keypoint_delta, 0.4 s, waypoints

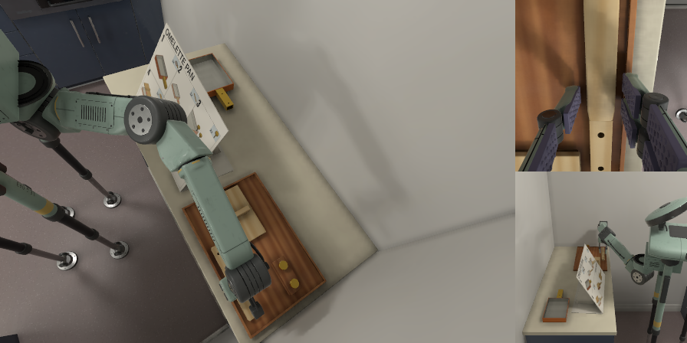R 72 785 39, 0 100 0, -85 0 -53, 40. Base. Camera 824, 15 89 44, 99 -17 0

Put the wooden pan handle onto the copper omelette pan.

R500507500500500500500500500 B500500500
